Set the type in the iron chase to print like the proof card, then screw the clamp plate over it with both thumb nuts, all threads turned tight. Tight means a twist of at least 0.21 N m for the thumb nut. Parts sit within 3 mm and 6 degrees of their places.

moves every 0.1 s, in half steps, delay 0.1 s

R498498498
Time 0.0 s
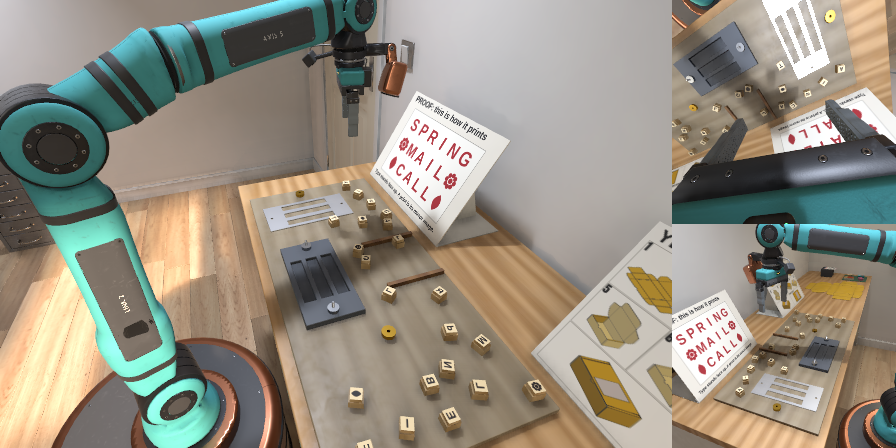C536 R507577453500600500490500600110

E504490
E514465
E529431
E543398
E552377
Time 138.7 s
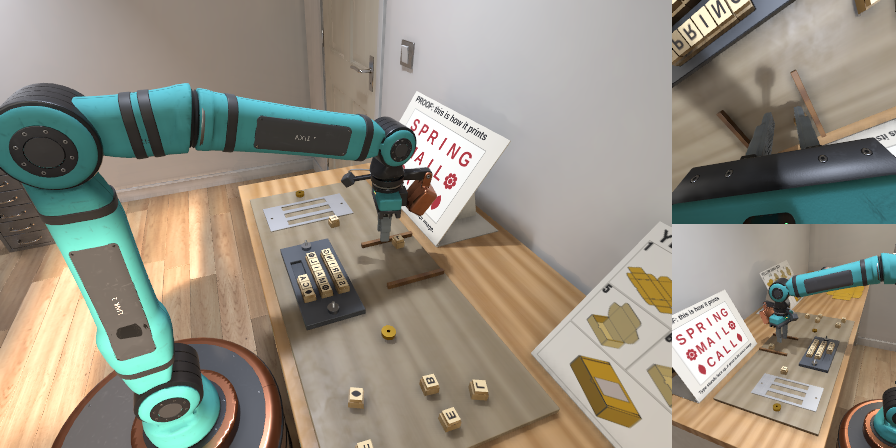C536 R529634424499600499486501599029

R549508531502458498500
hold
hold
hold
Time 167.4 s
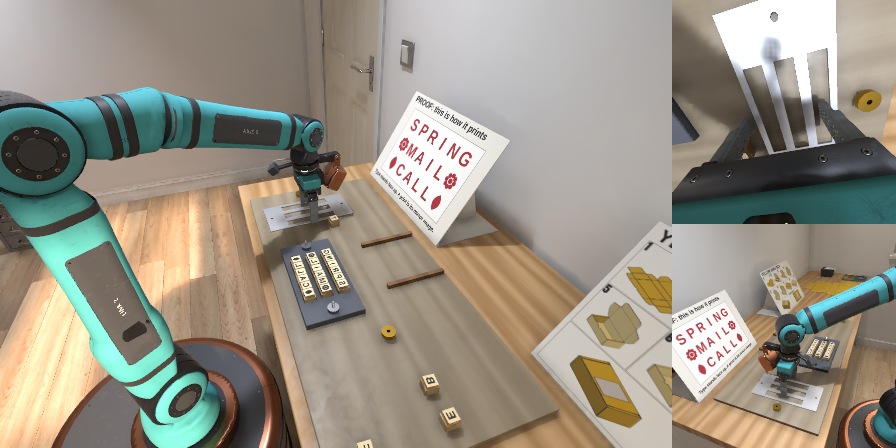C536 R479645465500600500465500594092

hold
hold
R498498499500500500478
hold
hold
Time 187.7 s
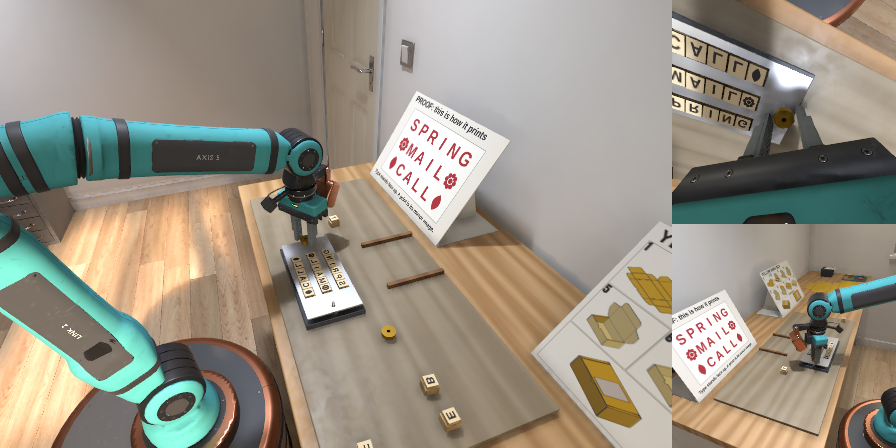C536 R480638423500600500413500549033

R498498501500346500500
R498498500500346500500
R498498500500346500500
R498498499500346500500
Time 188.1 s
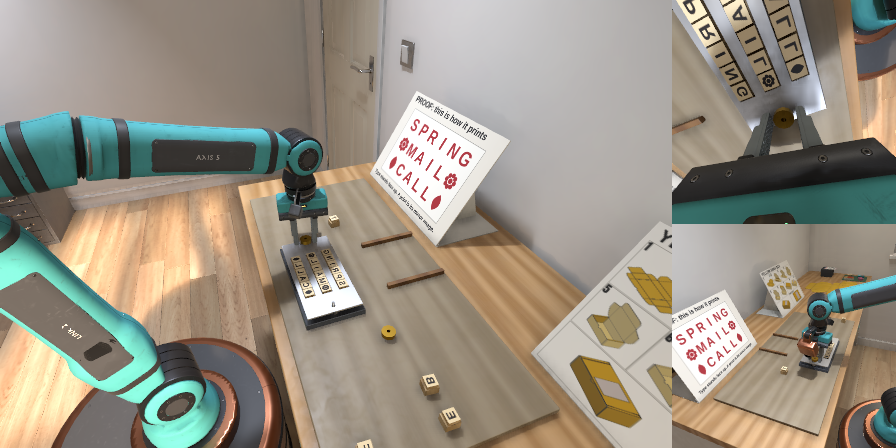C536 R480638423500600500404500471033

R498498499500346500500
R498498499500346500500
R500498500500348500500
R500498500498360501500
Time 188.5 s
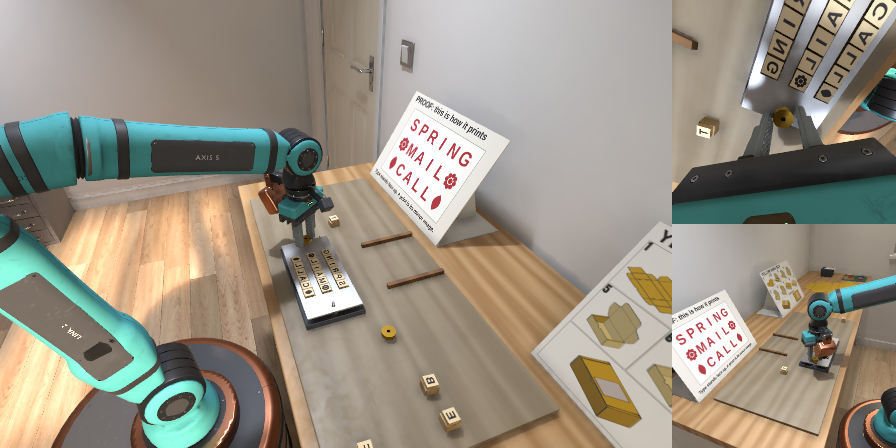C536 R480638423500600500455500411033

R500498500498380501500
R498498500498412500500
R498498500500448500482
hold
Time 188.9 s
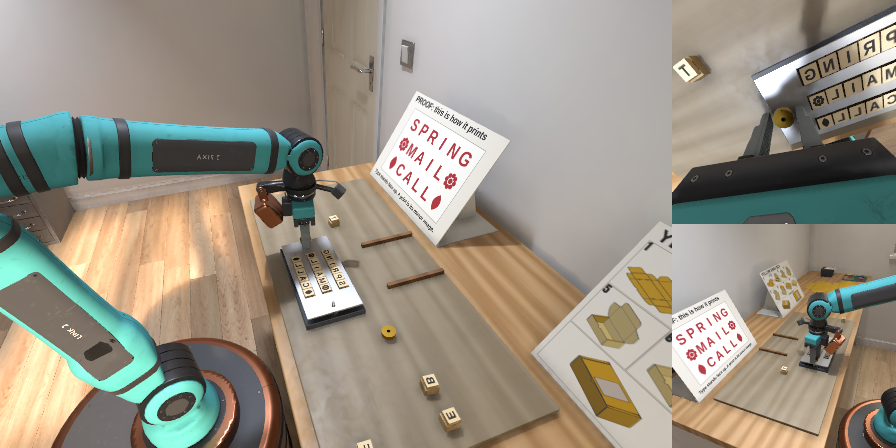C536 R480638423500600500520500402033

hold
hold
hold
R498498499500514500500
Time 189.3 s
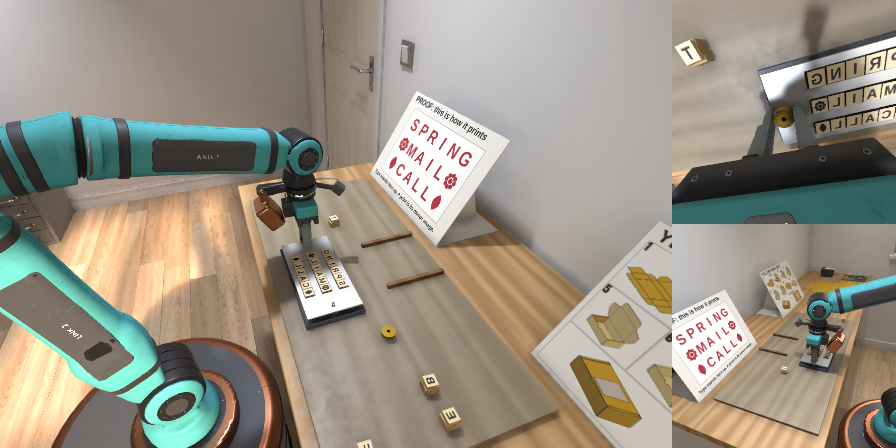C536 R480638424500600500530500405026

R498498499500538500500
R498498499500574500500
R499498498500610500500
R498498498500634500500
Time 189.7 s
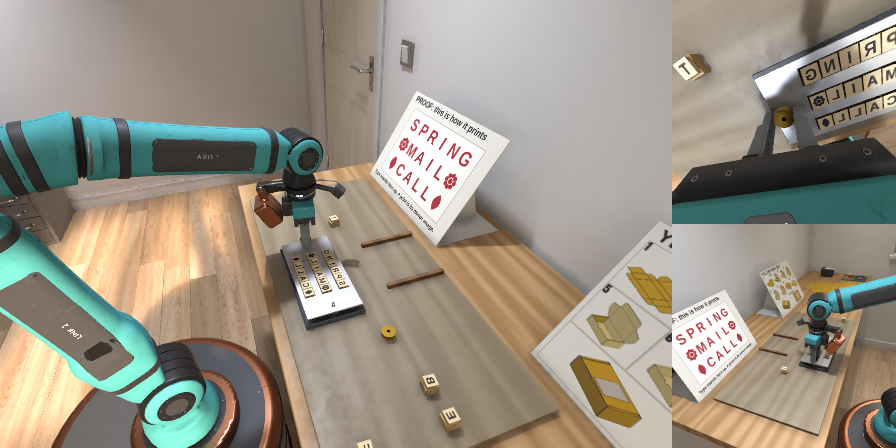C536 R480638424500600499509499400026

R498498498500646500500
R498498498500650500500
R497498499500652500500
R499498498500654500500
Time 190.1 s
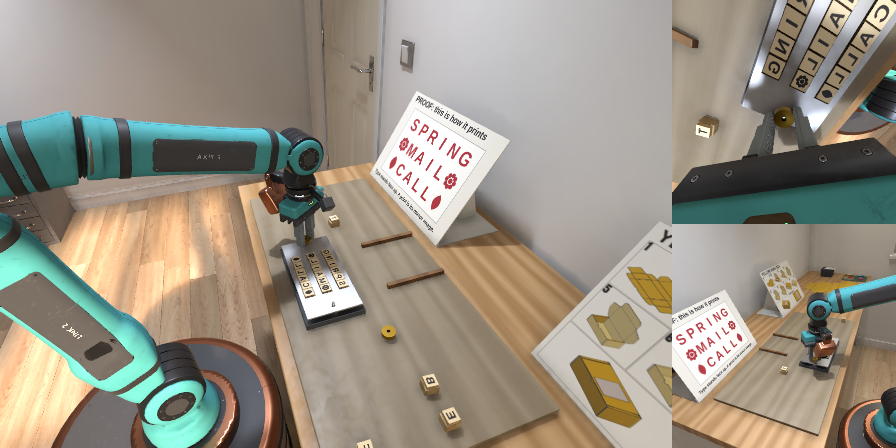C536 R480638424500600500439499421026

R499498499500654500500
R498498499500654500500
R498498499500654500500
R498498498500654500500
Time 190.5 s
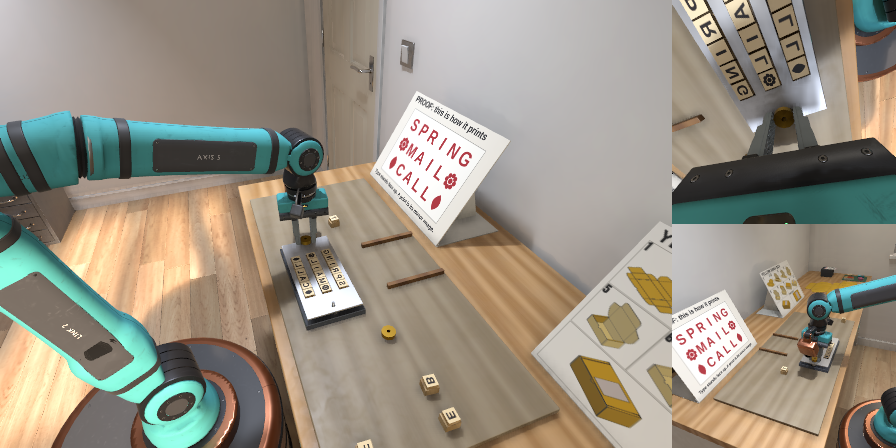C536 R480638424499600500401499489026

R498498498500654500500
R498498498500654500500
R497498499500654500500
R499498498500654500500
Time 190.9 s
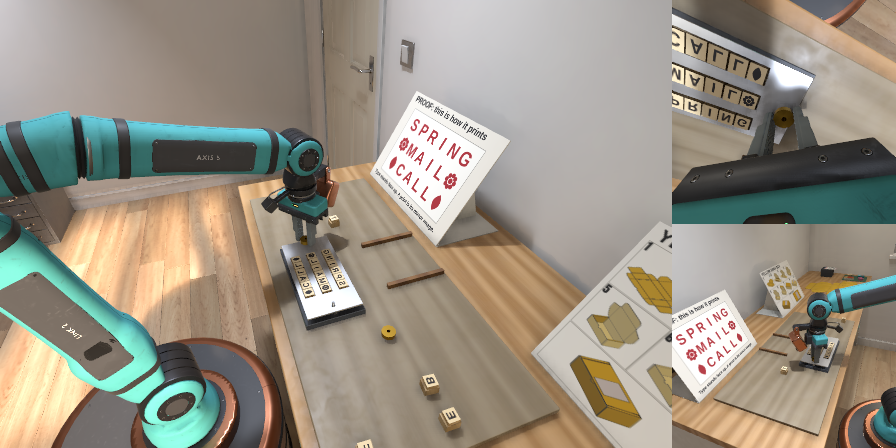C536 R480638424500600500423499564026

R499498499500654500500
R498498499500654500500
R498498499500652500500
R498498498500652500500
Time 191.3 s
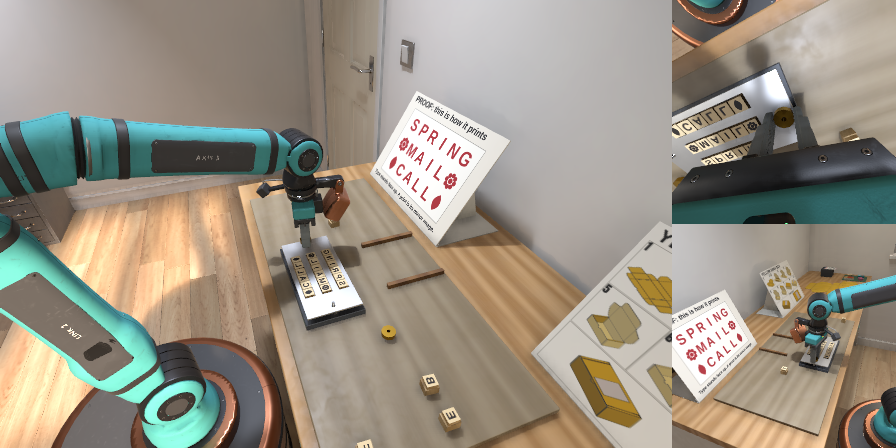C536 R480638424500600501494499600026

R498498498500654500500
R498498499500654500500
R497498499498654501500
R499498498498654501500
